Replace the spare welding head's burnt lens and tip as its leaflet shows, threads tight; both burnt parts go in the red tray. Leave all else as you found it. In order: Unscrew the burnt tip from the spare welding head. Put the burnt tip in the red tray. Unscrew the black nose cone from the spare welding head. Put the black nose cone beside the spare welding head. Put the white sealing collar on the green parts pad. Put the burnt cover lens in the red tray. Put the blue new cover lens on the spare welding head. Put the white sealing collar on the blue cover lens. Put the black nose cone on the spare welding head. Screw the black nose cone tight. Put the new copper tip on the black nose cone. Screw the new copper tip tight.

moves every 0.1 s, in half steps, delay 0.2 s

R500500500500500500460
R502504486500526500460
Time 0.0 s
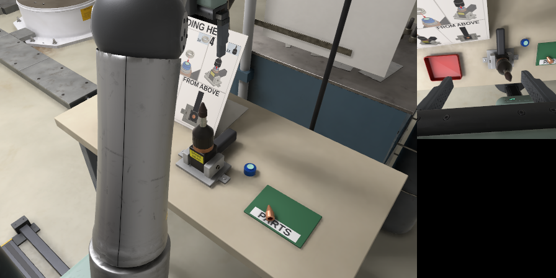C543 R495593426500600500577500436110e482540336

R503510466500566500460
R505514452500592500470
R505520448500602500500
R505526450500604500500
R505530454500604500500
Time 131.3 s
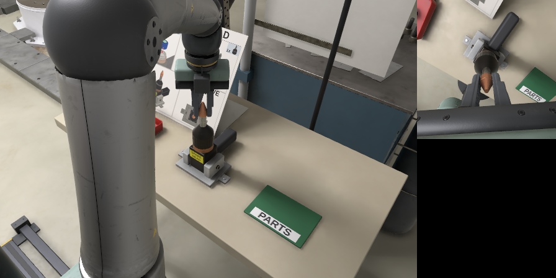C543 R497624405500600500597500477018e477535322

R500502500500616500500
R500502500500616500500
R500502500500616500500
R500502500500616500500
R500502500500616500500
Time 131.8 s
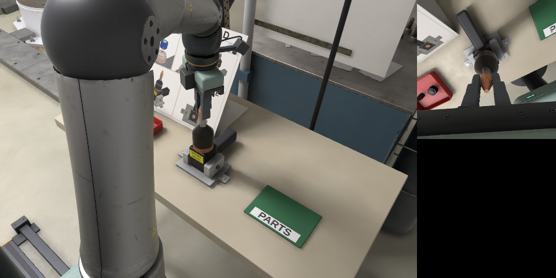C543 R497624405500600500522500402018e477535322

R500502500500618500500
R500502500500616500500
R500502500500616500500
R500502500500598500500
R500502500500552500500
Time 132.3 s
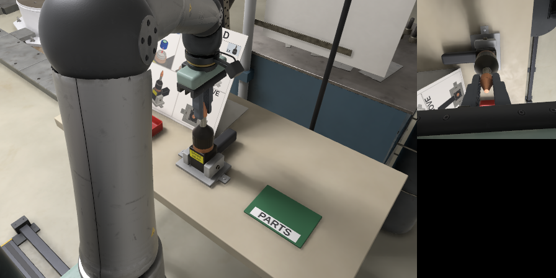C543 R497624405500600500422500438018e476535322

R500502500500514500500
hold
hold
R500502500500498500510
hold
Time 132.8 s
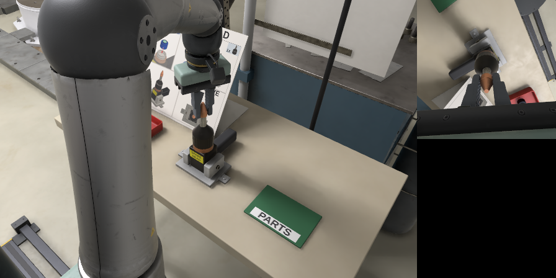C543 R497624405500600500409500458024e476535322

R500500500
hold
R500498500500482500500
R500500500500438500500
R500500500500404500500
R500500500500392500500
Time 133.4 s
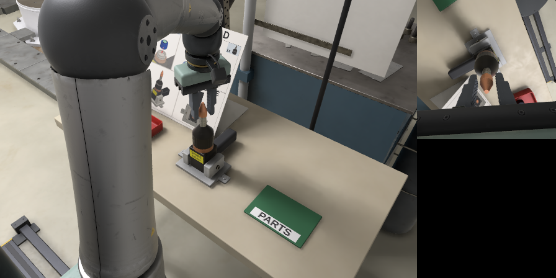C543 R497624404500600500421500439028e476535322

R500500500500388500500
R500500500500390500500
R500500500500390500500
R500500500500388500500
R500500500500390500500
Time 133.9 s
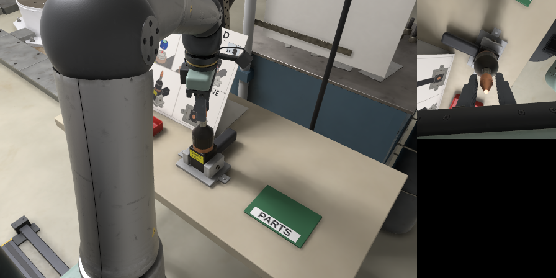C543 R497624405500600500504500400028e477535322

R500500500500390500500
R500500500500388500500
R500500500500388500500
R500500500500390500500
R500500500500390500500
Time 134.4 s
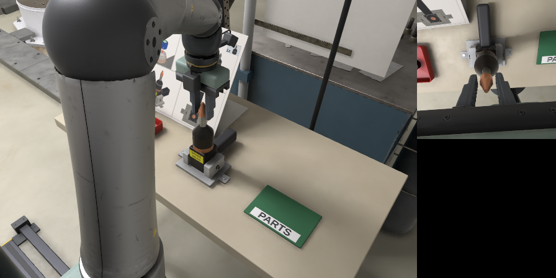C543 R497624404500600500594500466028e477535321

R500500500500388500500
R500500500500388498500
R500500500500390498500
R500500500498390500500
R500500500498388500500
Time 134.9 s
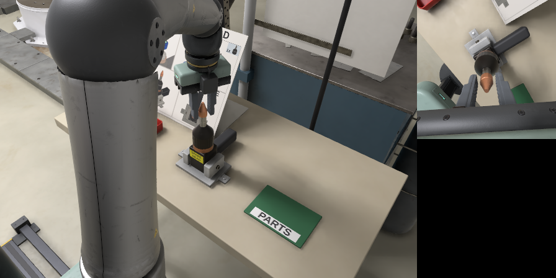C543 R497624404500600500582500558028e478535321

R500500500500390500500
R500500500500390500500
R502500500500390500500
R500500500500406500500e494500500
R500500500500450500500
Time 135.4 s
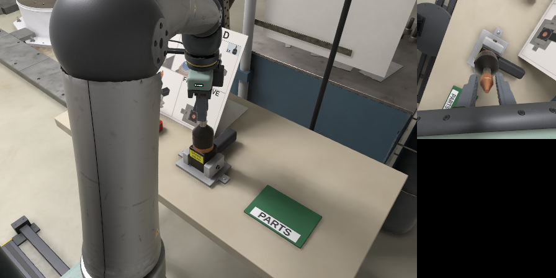C543 R497624405500600500489500599028e479535321

hold
hold
hold
R500500500500500500472
hold
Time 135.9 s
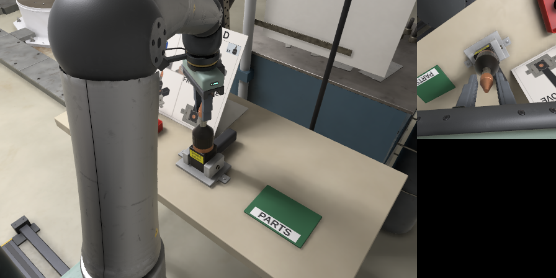C543 R497624405500600500457500590028e478535322

hold
hold
R500500500500518500500
R500500500502560500500
R500500500502594500500
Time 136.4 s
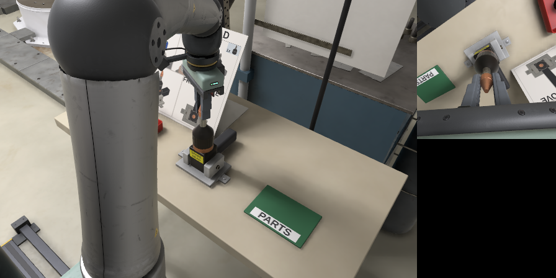C543 R497624405500600500462500593018e478535322

R500500500500606500500
R500500500500608500500
R500500500500608500500
R500500500500610500500
R500500500500608500500
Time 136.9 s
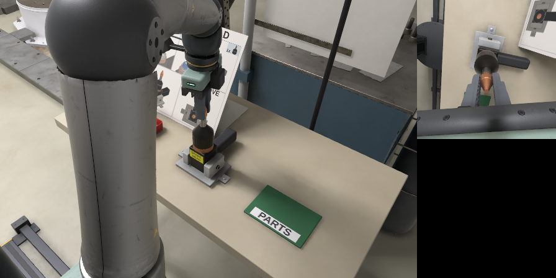C543 R497624405500600500556500583018e478535322

R500500500500608500500
R500500500500608500500
R500500500502610500500
R500500500500610500500
R500500500500608500500
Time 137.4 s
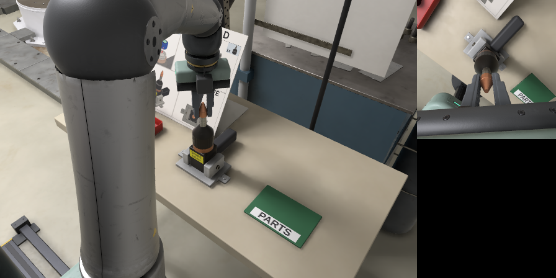C543 R497624404500600500600500492018e477535322

R500500500500608500500
R500500500500608500500
R500500500500608500500
R500500500500610500500
R500500500500610500500
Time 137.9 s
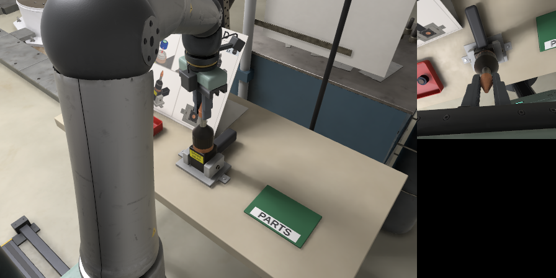C543 R497624405500600500543500410018e477535322

R500500500500608500500
R500500500500608500500
R500500500500602500500
R500500500500588500500
R502500500500572500500
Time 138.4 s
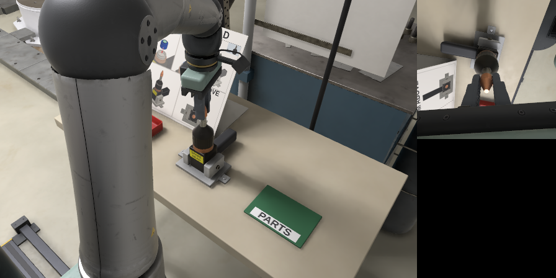C543 R497624405500600500445500416019e476535322

R500500500500556500500
R500500500500538500500
R500500500500518500500
hold
hold
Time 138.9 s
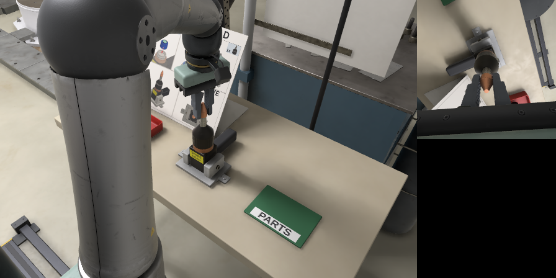C543 R497624405500600500414500448019e476535322

R500500500500500500540
R500500500500500500540
R500500500500500500533
hold
R500494500
R500482500
